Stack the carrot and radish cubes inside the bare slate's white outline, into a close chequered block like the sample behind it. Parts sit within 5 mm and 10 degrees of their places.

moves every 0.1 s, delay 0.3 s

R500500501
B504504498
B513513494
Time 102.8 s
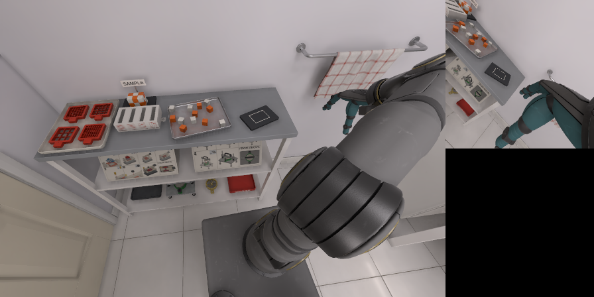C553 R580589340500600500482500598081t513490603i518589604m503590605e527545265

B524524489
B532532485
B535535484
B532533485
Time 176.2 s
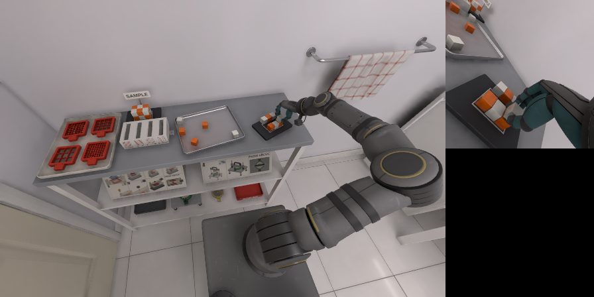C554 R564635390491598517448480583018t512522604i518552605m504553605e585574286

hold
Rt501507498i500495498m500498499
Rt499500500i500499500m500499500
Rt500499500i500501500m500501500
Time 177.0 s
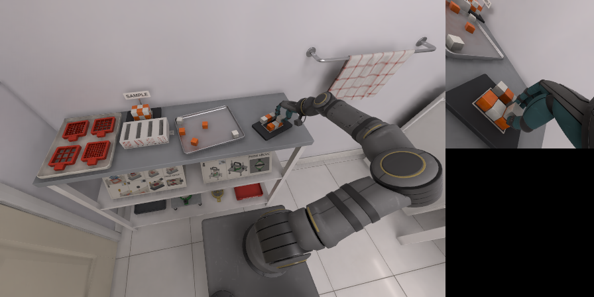C554 R564635390491598517448480583022t513520604i518554606m503555606e585574286

hold
Rt500495500
Rt500499500
hold
hold
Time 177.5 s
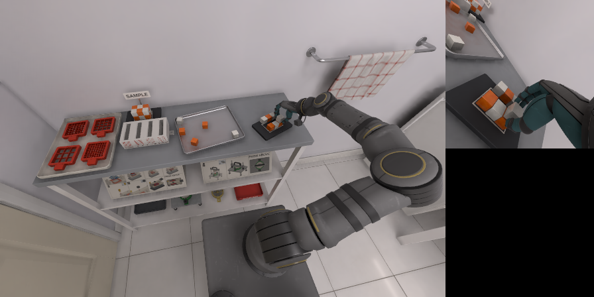C554 R564635390491598517448480583035t512515604i518562606m503562606e585574286

R499493501
R498480501
R486472506499502500500
R466473515497505499500i500499500
R445481523495507498500
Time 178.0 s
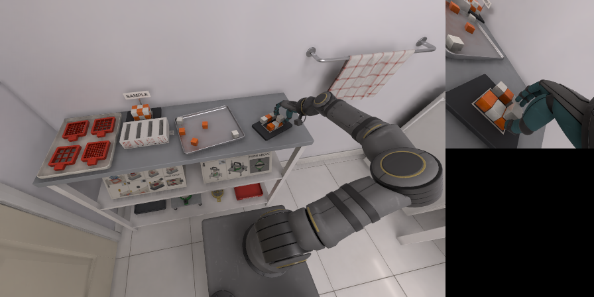C554 R564634390491598517448480583039t512513604i518565606m503565606e585574286

R431490527494508498500
R424496524494509498500
R420499520494509498500
R419499514495509498500
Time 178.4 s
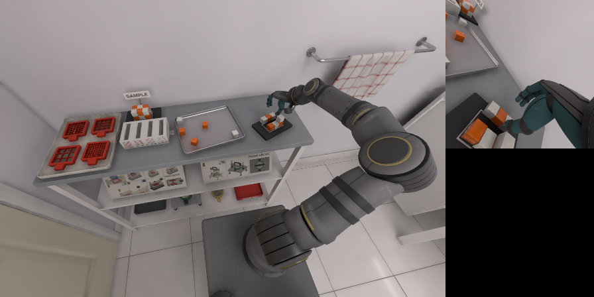C554 R552626395493599514452484586039t512513604i518565606m503565606e578567290

R418499509495509498500
R417499502495509498500
R417499496495509498500
R418500488494508498500e451497508
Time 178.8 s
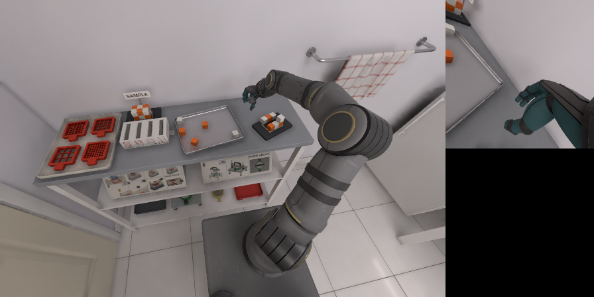C554 R526626401496600507461492592039t512514604i518564606m503565606e559560300

R420501482494508498500e455500505
R421503476494509498500e458501503
R423506471495509498500
R427509466495509498500
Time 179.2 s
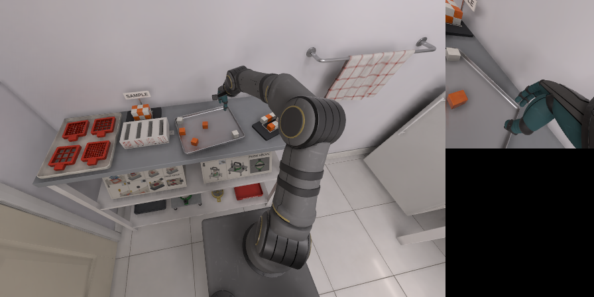C554 R498626399498600500470499596039t512514604i518564606m503565606e541558305

R432512462495509498500
R442512463495507498500
R454511468497505499500
R469508478
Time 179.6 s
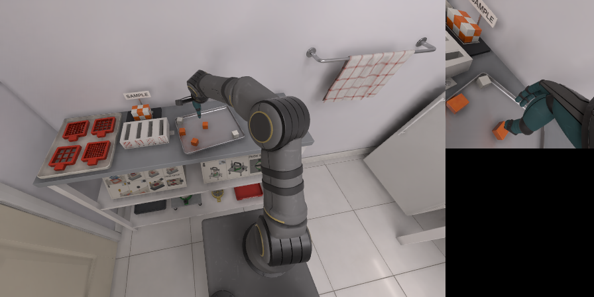C554 R472629389501600494481506598039t512514604i518564606m503565606e527559306

R484505488
R494502495
hold
hold
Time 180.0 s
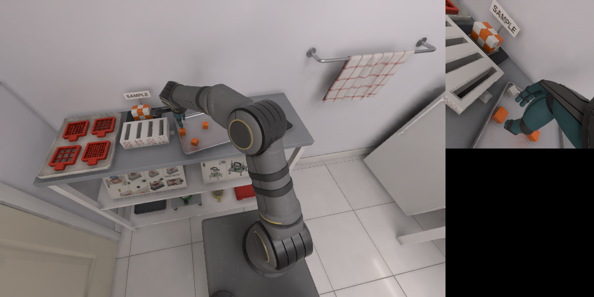C554 R457632379502600490487510599039t512513604i518564606m503565606e517560305

hold
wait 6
R502507500499500500500
R502515501
R502522501
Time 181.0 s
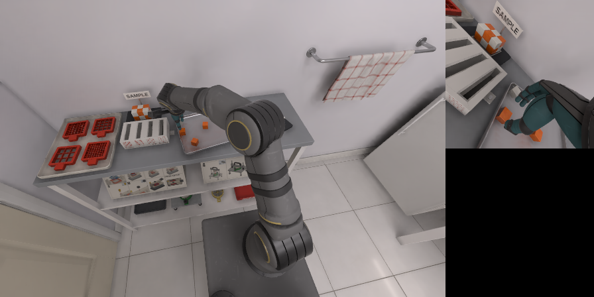C554 R456633378501600490486510599039t512514604i518564606m503565606e516561305

R502523501
R501520500
R501516500
hold
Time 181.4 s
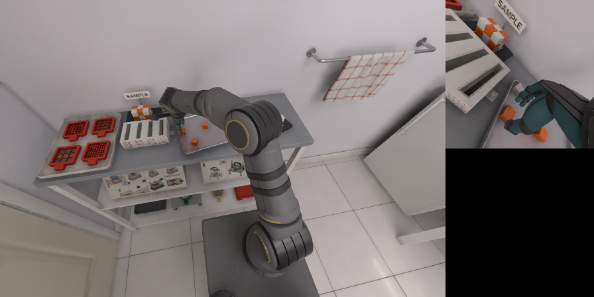C554 R457638378501599489486511598039t512513604i518564606m503565606e515562306

R501504500
R501501500
hold
hold
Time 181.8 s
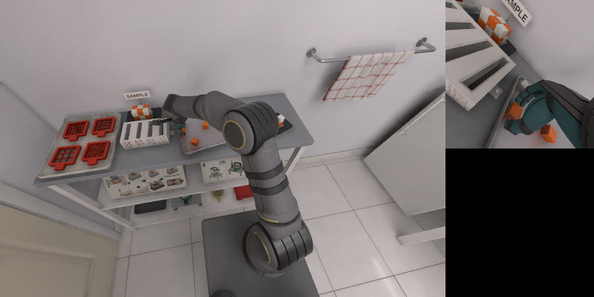C554 R457643378502599489486511598039t512513604i518564606m503565606e514563307

hold
Rt500505500i500494500m500494500
hold
Rt500505500i500494500m500494500
Rt500504500i500493500m500494500
Rt500504500i500493500m500494500
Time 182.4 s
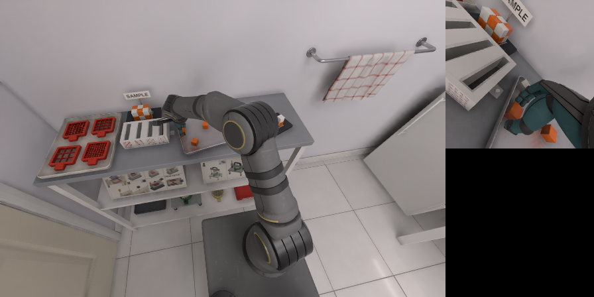C554 R457643378502599489486511598037t512514604i518563606m503564606e514563307

Rt500504500i500493500m500494500
Rt500502500i500493499m500494499
Rt500503499i500496499m500498499
Rt501509498i500494498m500498499
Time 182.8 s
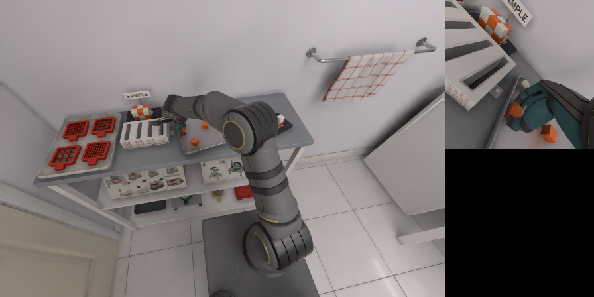C554 R457643378502599489486511598024t513519605i518555606m503556606e514563307

Rt501515496i500493497m500498498
R501492500t501516496i499491497m500496498
R501480500t501516496i499490497m500495498
R508467506500499500500t502515497
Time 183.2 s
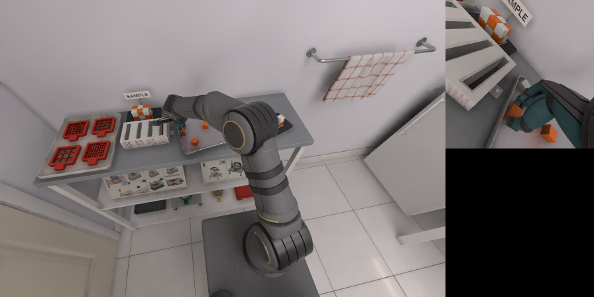C554 R457643378502599489486511598021t512519605i518552606m503553606e514563307

R521460515500496500500
R538463525500493500500
R554472533500492500500
R565483535500491500500e537499508
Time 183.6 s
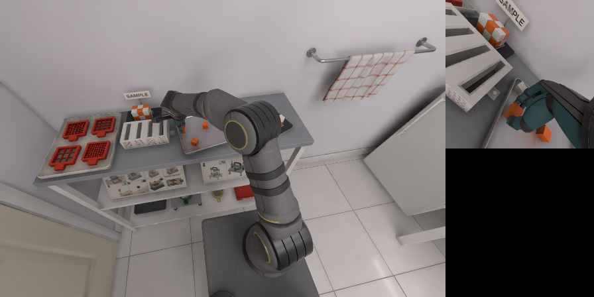C554 R457638378502599489486511598020t512521604i518552606m503554605e516562306

R571490534500491500500
R575494530500490500500
R576496525500490500500
R578498518500490500500
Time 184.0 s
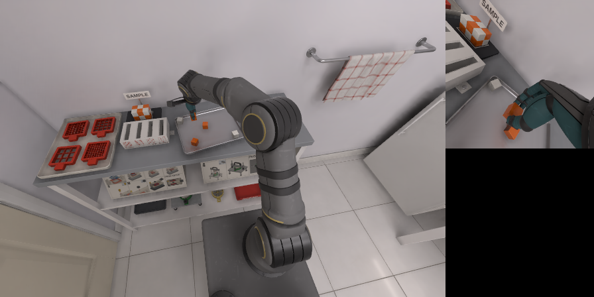C554 R472627388503599490478511597020t513521605i518552606m503553605e525559306

R579500512500491500500
R580500505500491500500
R580500499500490500500
R580500492499490500500
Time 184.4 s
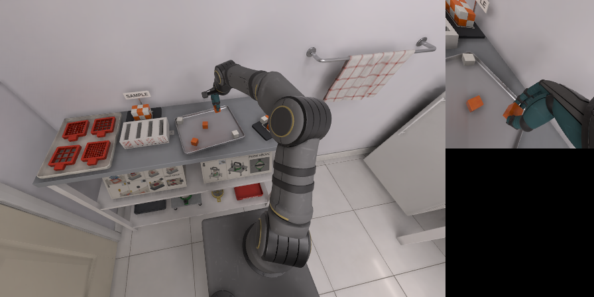C554 R498626397504599490467511594020t513521605i518552606m503553605e538560308

R579500486499490500500e542503483
R576500481500491500500
R573499476500491500500
R564500475500492500500
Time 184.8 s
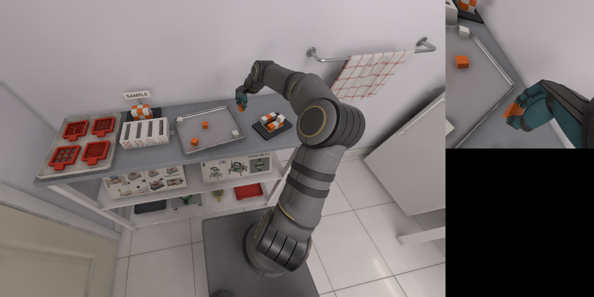C554 R525626397505599491457511589020t513521605i518552606m503553605e552560305

R551500478
R535500484
R519500491
hold
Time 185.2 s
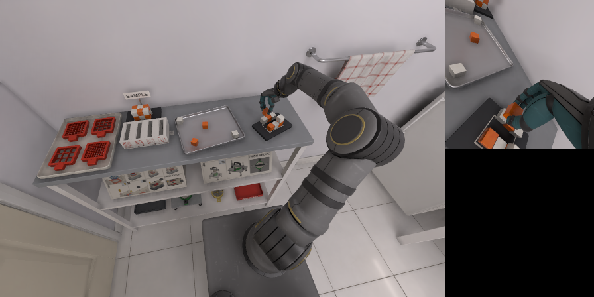C554 R550626390506599491447510584020t513521605i518552606m503553605e564561297

Rt500514496
hold
hold
hold
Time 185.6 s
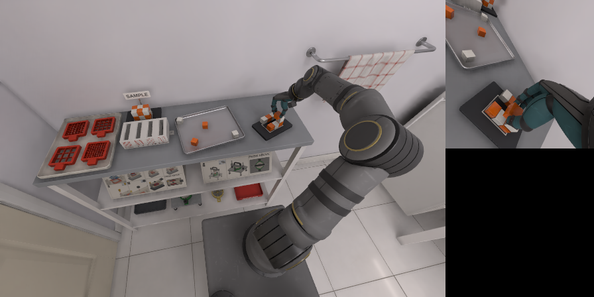C554 R559626386506599491446510583020t513521605i518552606m503553605e567561294

hold
hold
hold
hold
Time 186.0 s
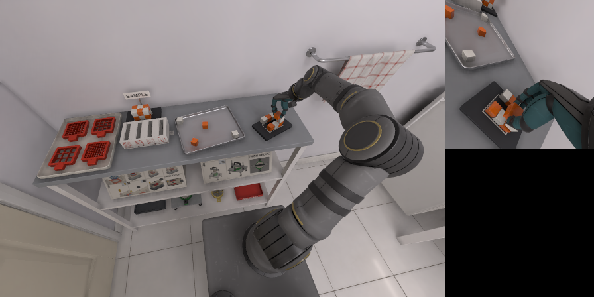C554 R559626386506599491446511583020t512521604i518552606m503553605e567561294

R499500500500499500500
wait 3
R500506501500502500500
R499512502500504501500
R499516502500504501500
R500517502500503501500
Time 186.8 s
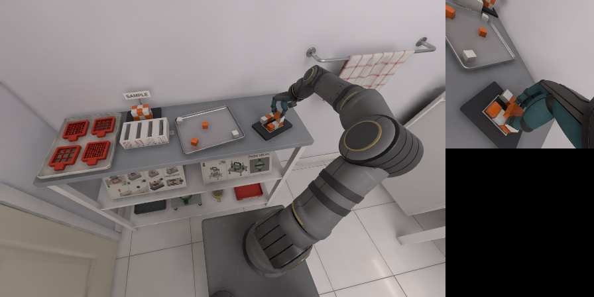C554 R558626386506599491445511583020t512521604i518552606m503553605e567561294

R501515501
R502513501500501500500
R502510501t502515496m500496499
R501507501
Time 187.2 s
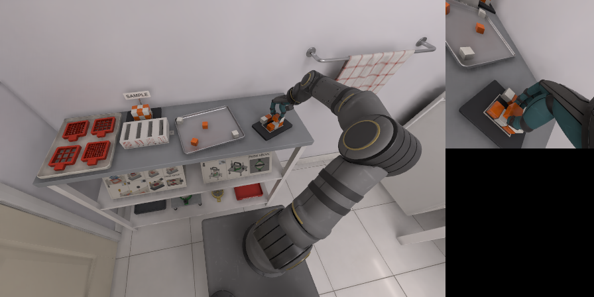C554 R558631386505599491448510585020t512521604i518552606m503553605e568561294

R501504501
hold
hold
hold
